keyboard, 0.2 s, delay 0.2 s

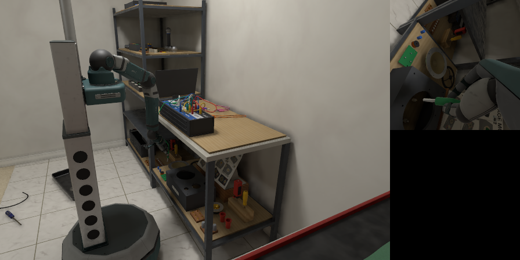R -192 803 1668, 48 88 -1, -5 4 100, 2, tips 15 34 124, 16 56 125, 7 45 62. Base. Camera 1339, 0 35 94, 100 0 0

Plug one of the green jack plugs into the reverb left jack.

> a15 r30 s7 q1 x2
